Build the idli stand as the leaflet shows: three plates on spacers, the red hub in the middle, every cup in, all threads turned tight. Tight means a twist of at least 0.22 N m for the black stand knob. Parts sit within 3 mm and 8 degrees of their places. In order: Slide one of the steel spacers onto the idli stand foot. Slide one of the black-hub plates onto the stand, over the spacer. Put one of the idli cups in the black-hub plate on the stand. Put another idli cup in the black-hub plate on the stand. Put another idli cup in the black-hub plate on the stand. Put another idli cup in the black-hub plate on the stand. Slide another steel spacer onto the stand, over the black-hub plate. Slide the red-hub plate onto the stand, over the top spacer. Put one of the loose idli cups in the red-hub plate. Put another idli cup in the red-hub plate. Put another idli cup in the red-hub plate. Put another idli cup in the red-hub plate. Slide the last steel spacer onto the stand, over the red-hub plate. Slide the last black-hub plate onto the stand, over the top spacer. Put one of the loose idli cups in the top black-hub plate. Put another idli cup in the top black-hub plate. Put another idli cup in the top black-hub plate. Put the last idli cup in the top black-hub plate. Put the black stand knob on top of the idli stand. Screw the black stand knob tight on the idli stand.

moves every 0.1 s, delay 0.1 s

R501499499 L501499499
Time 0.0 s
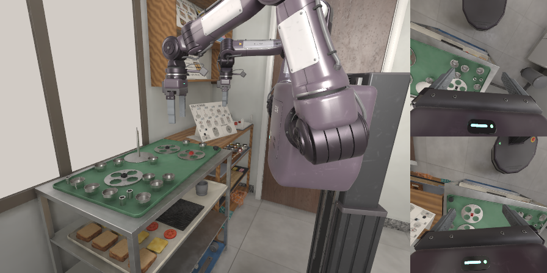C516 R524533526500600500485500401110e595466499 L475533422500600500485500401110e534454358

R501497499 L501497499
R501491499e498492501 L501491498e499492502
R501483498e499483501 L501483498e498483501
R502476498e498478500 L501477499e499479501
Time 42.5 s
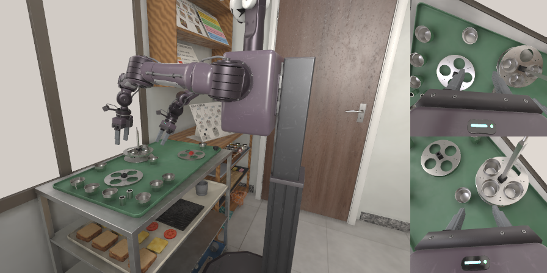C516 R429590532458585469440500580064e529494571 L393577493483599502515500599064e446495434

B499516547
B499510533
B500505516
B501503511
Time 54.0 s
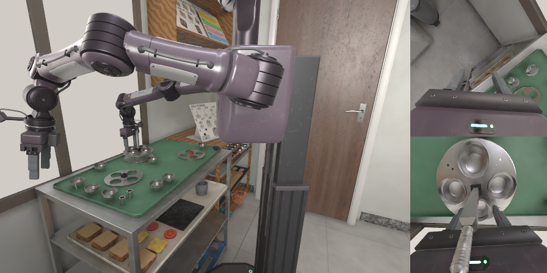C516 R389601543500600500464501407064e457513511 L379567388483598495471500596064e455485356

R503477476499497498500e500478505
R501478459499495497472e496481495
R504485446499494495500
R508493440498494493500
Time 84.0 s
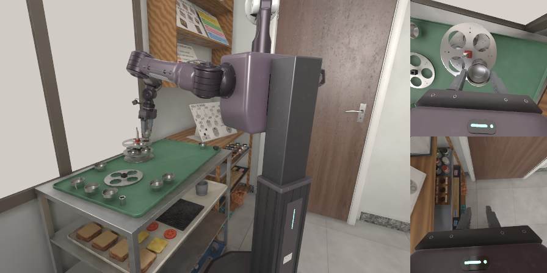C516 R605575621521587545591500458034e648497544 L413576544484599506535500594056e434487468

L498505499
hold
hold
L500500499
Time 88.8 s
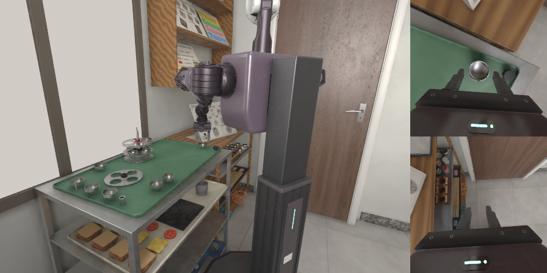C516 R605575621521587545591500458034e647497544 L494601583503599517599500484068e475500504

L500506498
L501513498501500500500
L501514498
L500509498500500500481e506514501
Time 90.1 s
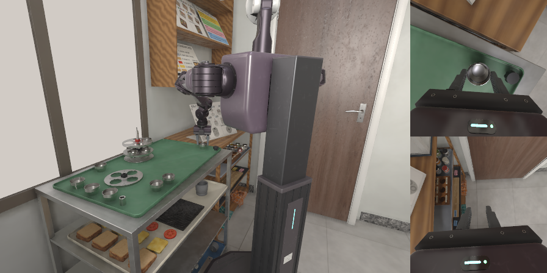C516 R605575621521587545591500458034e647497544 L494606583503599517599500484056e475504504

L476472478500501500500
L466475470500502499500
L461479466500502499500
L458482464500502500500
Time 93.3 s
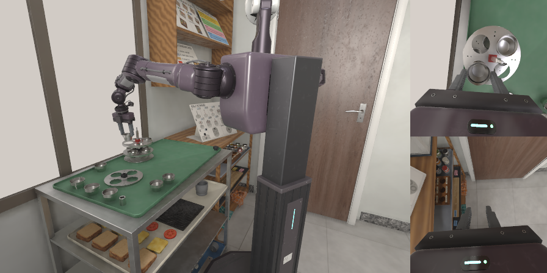C516 R605574620521587545591500458034e648497544 L389578534506598516593500464056e431492464

hold
L501499499
L502500499
hold
hold
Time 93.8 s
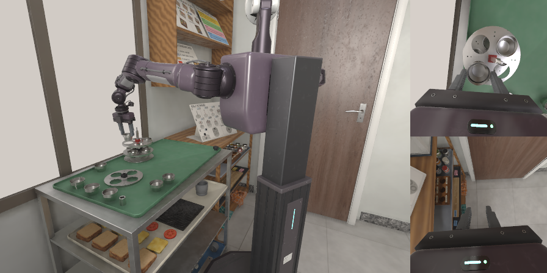C516 R605574620521587545591500458034e648497544 L390578534506598516593500464056e431492464

hold
L501506498
L501513498
L501517498
L501518498
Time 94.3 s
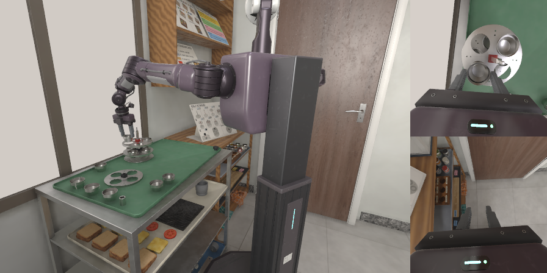C516 R605574620521587545591500458034e648497544 L390581534506598516593500464056e431493464

L501514498
L501508498500499500510
L501503498500499500508
hold
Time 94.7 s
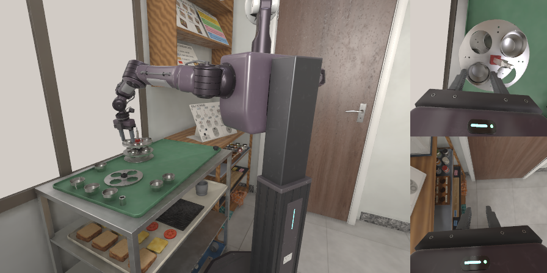C516 R605574620521587545591500458034e648497544 L390587534506599516594500465056e431496465

hold
hold
hold
L501498498
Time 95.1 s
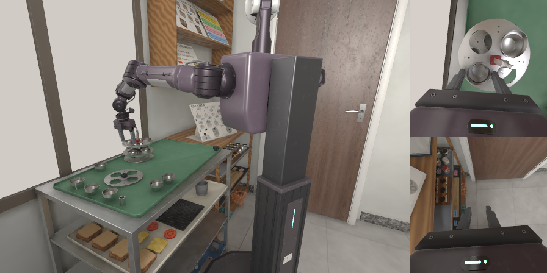C516 R605574620521587545591500458034e648497544 L390588534506599516594500465064e431497465

L500491498
L499485495
L496486488499497500500
L491491479498494501504
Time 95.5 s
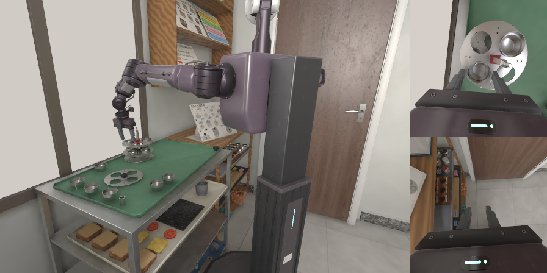C516 R605574620521587545591500458034e648497544 L390585534506598516594500465064e431495464

L485501468497491501500
L481510459496488501500
L478517454495486501500
L478519453494485500500
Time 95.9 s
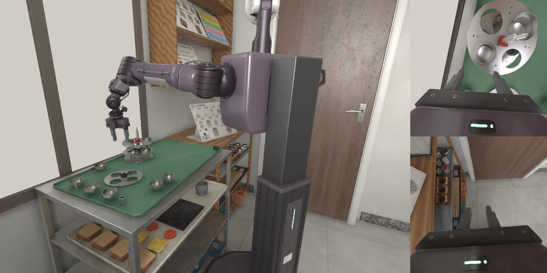C516 R605574620521587545591500458034e648497544 L383584521503599512598500478068e428494456

L478520453494485500500
L479520454494486500500
L482519461495488500500
L487517470497491500500e502519504
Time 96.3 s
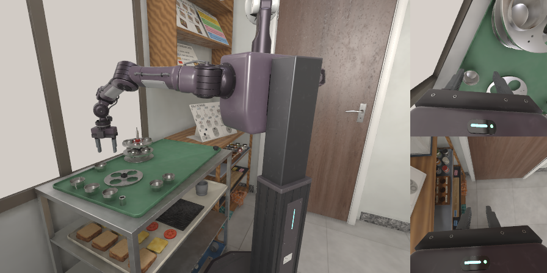C516 R605574620521587545591500458034e648497544 L372593501501600504600499500068e426499452

L493515481498494501500
L497512490
L500507496499499500500
L501504498
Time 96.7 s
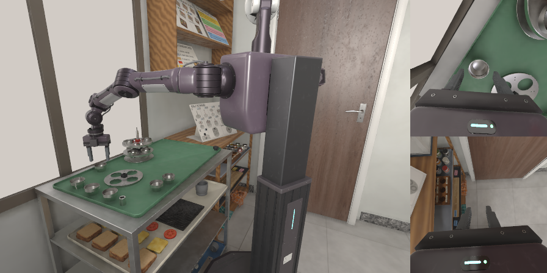C516 R605574620521587545591500458034e648497544 L367601492500600500599500510068e426505452

hold
hold
hold
hold
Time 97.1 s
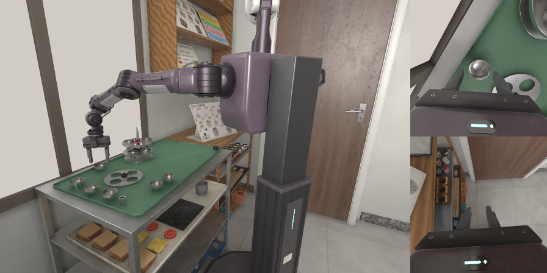C516 R605574620521587545591500458034e648497544 L367602492500600500599500511068e427506454

hold
L502499500
hold
L502499499
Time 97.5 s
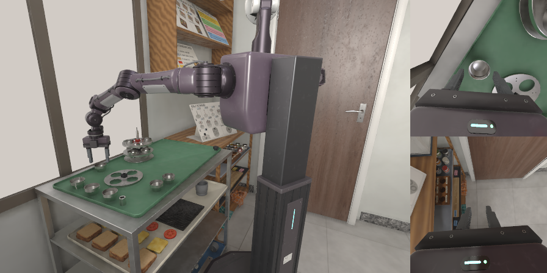C516 R605574620521587545591500458034e648497544 L367602493500600500599500511068e427506454

hold
hold
L502506499
L503513500
L503513500
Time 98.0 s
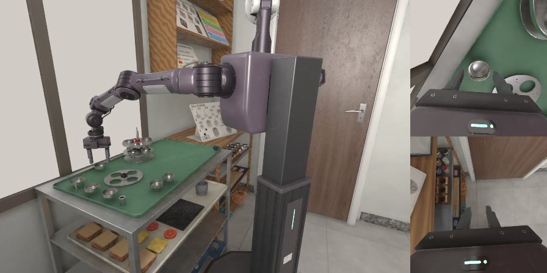C516 R605574620521587545591500458034e648497544 L368604493500600500599500511068e427507454

L502509499501500500481
L502504499
hold
hold
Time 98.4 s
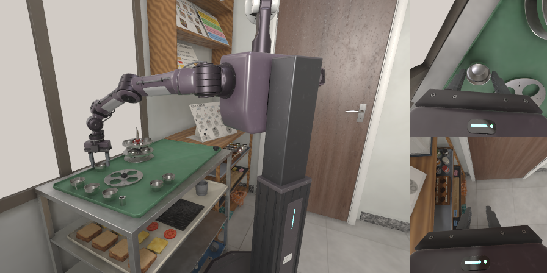C516 R605574620521587545591500458034e648497544 L368607493500600500599499511056e427509455

hold
L501499499
L501498499
L502490499
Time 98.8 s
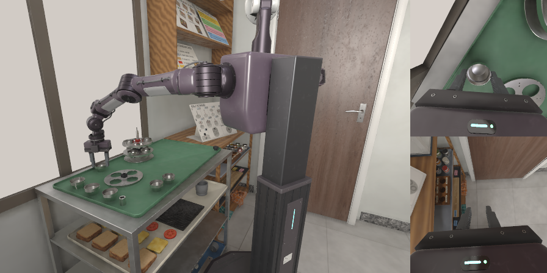C516 R605574620521587545591500458034e648497544 L368607493501600500599499511055e428510455

L504480500
L511470505500497500500
L520463513500495500500
L529461520500493500500
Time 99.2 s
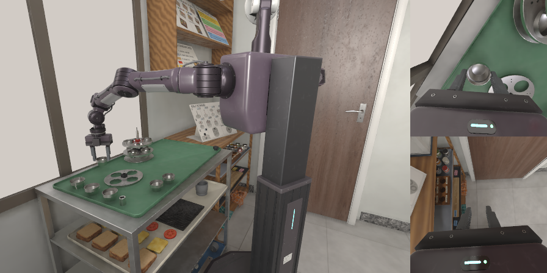C516 R605574620521587545591500458034e648497544 L371598495500600501599500514055e426504451

L535462526500491500500
L537465530499491500500
L538469532499491499500e504481513
L539475536500491499500e506480519
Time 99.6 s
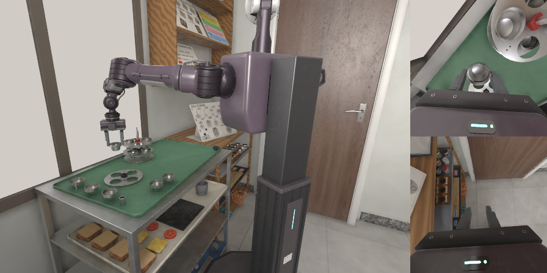C516 R605574620521587545591500458034e648497544 L386582507499600500597500526055e425496446

L539481538500491500500e507485524
L536489536500492500500e507493526
L530495532501494499500e508495527
L520503521500496499500e508496522
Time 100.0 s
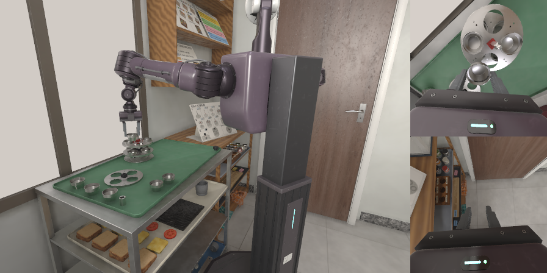C516 R605574621521587545591500458034e648497544 L401575521499600500593501537055e428489454

L511506511500498500500e505500515
L505506504e502504508
L501505500e501504505
Le501503504
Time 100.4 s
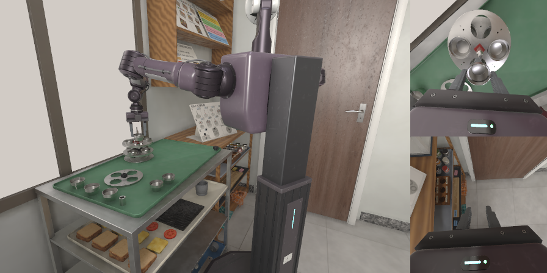C516 R605575621521587545591500458034e648497544 L407578528500600500591500541055e430488459

hold
L501500498500499500500
L501499499
hold
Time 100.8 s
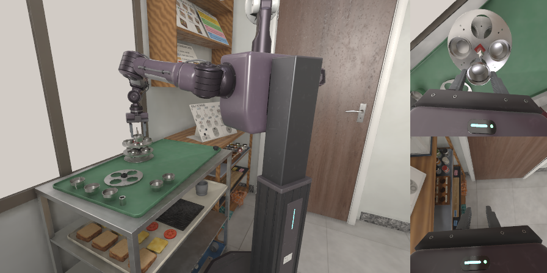C516 R605575620521587545591500458034e648497544 L407578528500600500591500542055e430489459

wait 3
L500500498
L499500498
hold
hold
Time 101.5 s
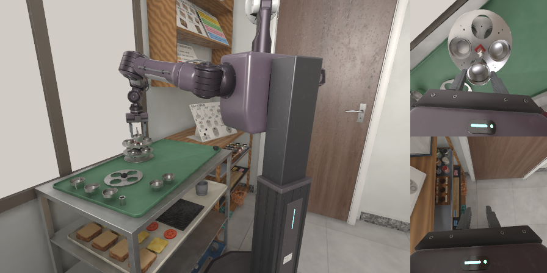C516 R605574620521587545591500458034e648497544 L406578528500600500591500542055e430489459

hold
L500506498
L500514498
L499518498
L499518499
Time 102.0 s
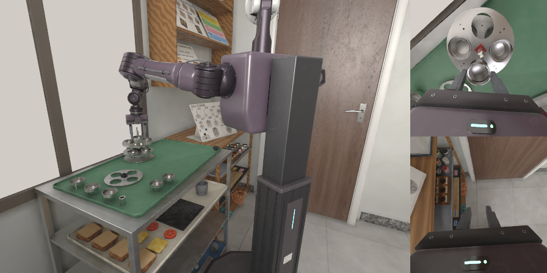C516 R605574620521587545591500458034e648497544 L406581527500600500591500542055e430490460

L500514499
L501508499501500500510
L501503498500500500509
hold
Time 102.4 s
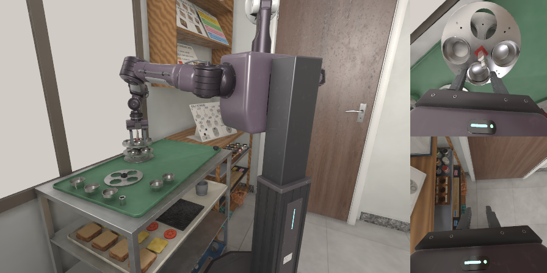C516 R605575621521587545591500458034e648497544 L406588528500600500591500542055e430493461

hold
L500499499
hold
L500498498
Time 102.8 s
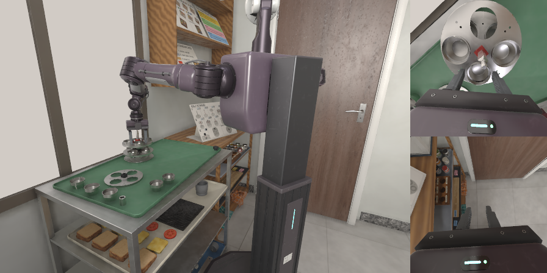C516 R605574620521587545591500458034e648497544 L406588528500600500591500542064e430493461

L499491496
L496484492500497500500
L489484479500491500500
L482489465500485500504
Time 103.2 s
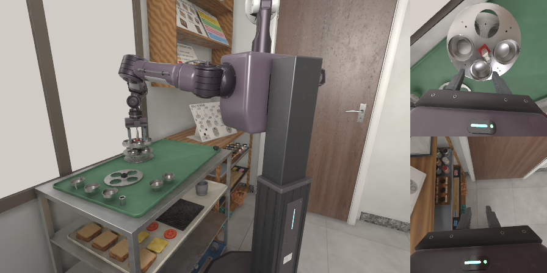C516 R605575621521587545591500458034e648497544 L405584526500600500590500543064e429492459

L475497454499481499500
L472504448499478498500e494503472
L471509447499476498500e496503473
L473511448499476499500e497506475
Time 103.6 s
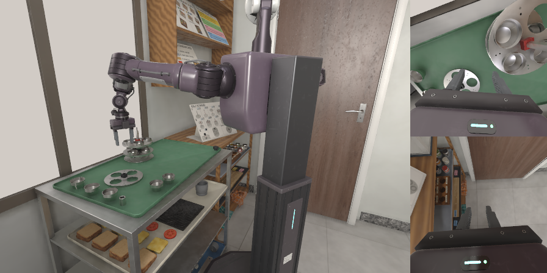C516 R605574620521587545591500458034e648497544 L393583506502600499572499570066e425492445

L474512448498476499500e497512477
L474512448498476498500e498511480
L474513447499476498500e500508485
L474513448499476498500
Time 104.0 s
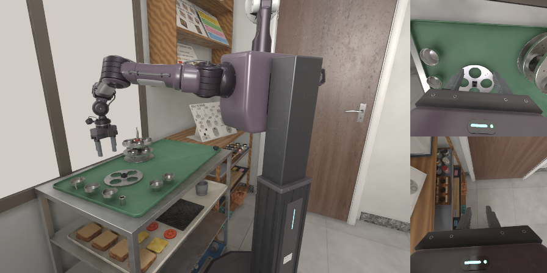C516 R605575620521587545591500458034e647496544 L380589483505600498541500591068e424495434

L475512448499476498500
L476513449500477498500
L478513454500479499500
L481513461500482499500
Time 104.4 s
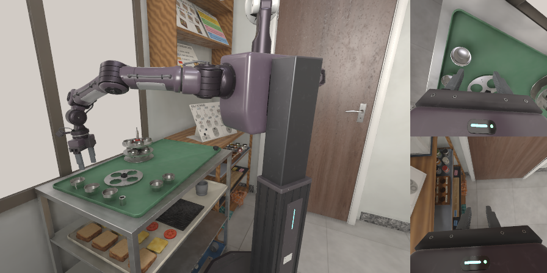C516 R605574620521587545591500458034e648497544 L368595461509600500506499600068e424500428

L487512474500488499500
L493511485500493500500
L498508494
L501504497
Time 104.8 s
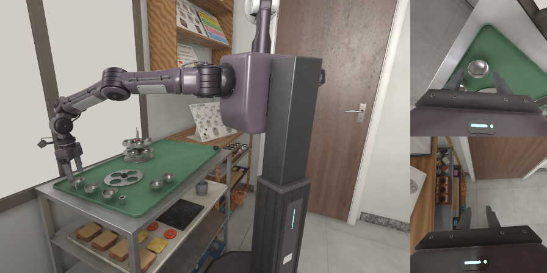C516 R605574620521587545591500458034e647497544 L362601451511599502490499599068e424505431

L502501499
hold
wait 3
L502499500
L503499501
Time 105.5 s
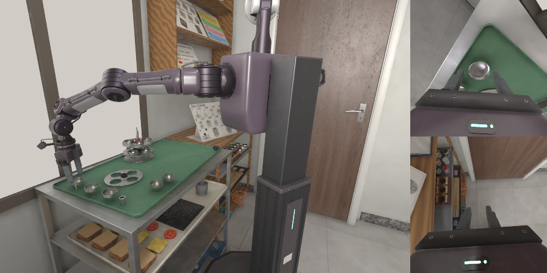C516 R605574620521587545591500458034e647497544 L362602451510599502490499599068e424506431

hold
hold
hold
L502506500
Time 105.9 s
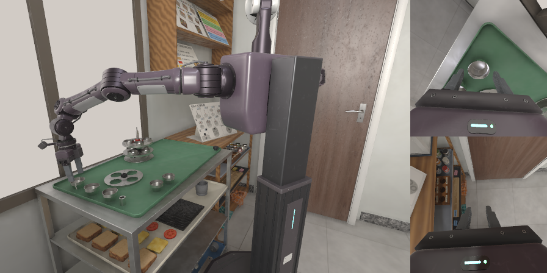C516 R605574620521587545591500458034e647497544 L363602452510599502490499599068e424506431

L503512501
L503512501
L502509501500500500481
L502505500
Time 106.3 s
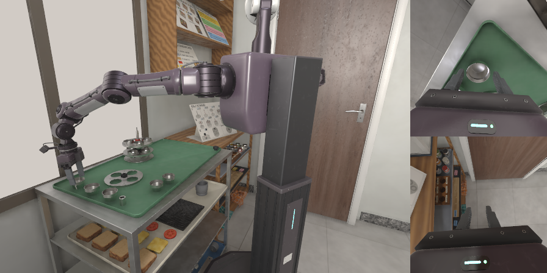C516 R605574620521587545591500458034e647497544 L363606452510599502490499599068e424508432

hold
hold
hold
hold
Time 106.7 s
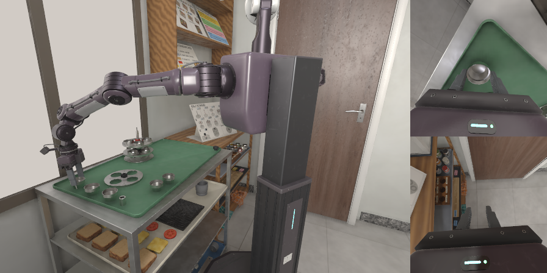C516 R605574620521587545591500458034e647497544 L363607452510599502490500599054e424509433

L502497499
L502490501500499500500
L502482505500497500500
L506473518500490500500
L510468532500483500500
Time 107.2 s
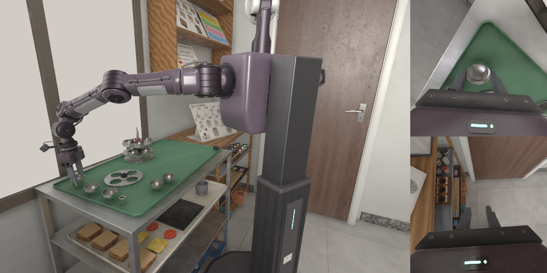C516 R605574620521587545591500458034e647497544 L364604453510599502488500599054e424507431

L513470543499477500500
L514475550500473499500
L514478553500472499500
L514479553500472500500e500489520
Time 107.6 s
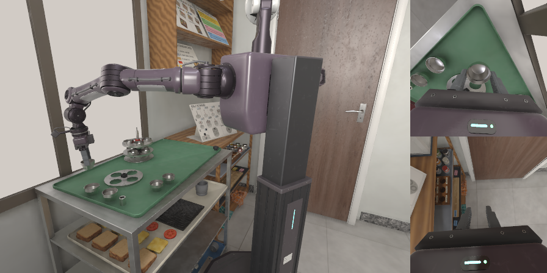C516 R605574620521587546591500458034e647497544 L368592468509599504461500592054e424502432

L514478553500471500500e500488523
L514478553500471500500e502489529
L514480553500471500500e503491532
L513480553500472500500e505490535
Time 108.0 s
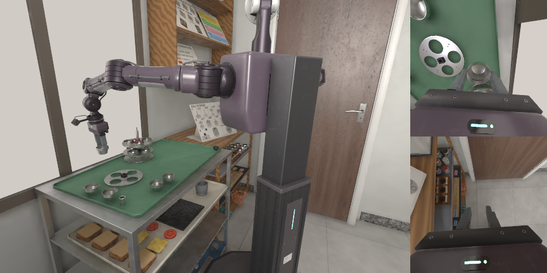C516 R605574620521587545591500458034e647497544 L375582495507599508422500562054e424497441

L512481553500472500500e509492543
L511482554500472500500e513494549
L510485555500472500500e520497558
L510488554500472500500e529502566
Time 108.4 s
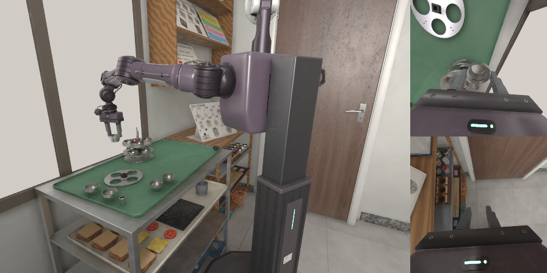C516 R605574620521587545591500458034e648497544 L380574519503599510403500524054e428493457

L516491553501472500500e535509562
L522495550501472501500e535513553
L527504538500474501500e526509532
L528511526500478500500e514507517
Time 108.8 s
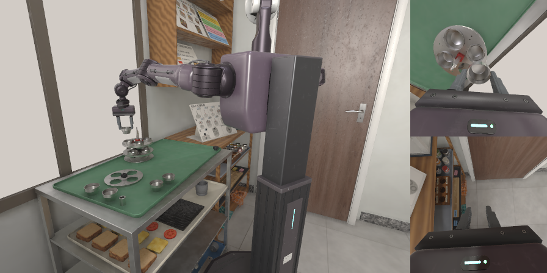C516 R605574621521587545591500458034e648497544 L386570540499599510401501486054e442495482

L519514513501486500500e506508508
L510514503501494500500e505511505
L504511498e504510504
L502507497500499500500e503506504
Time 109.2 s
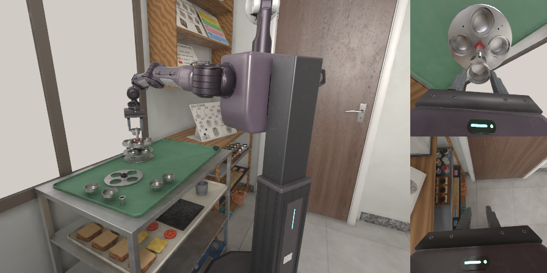C516 R605574620521587545591500458034e648497544 L395576551495599510409500460054e446498486

Le503503503
hold
hold
hold
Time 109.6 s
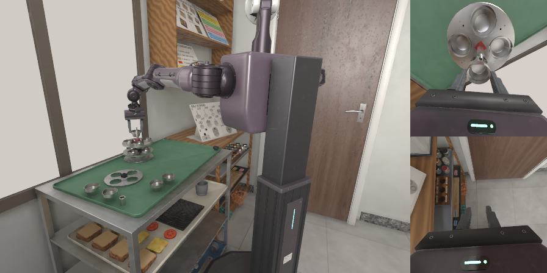C516 R605575621521587545591500458034e648497544 L396578551495599509409500459054e446498486

hold
hold
L502506496
L503514496
L502518497
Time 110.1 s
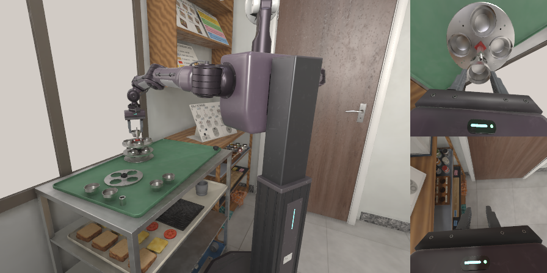C516 R605575621521587545591500458034e648497544 L396579551495599510409500459054e446499486

L501518497
L502514497
L502509497500500500511
hold
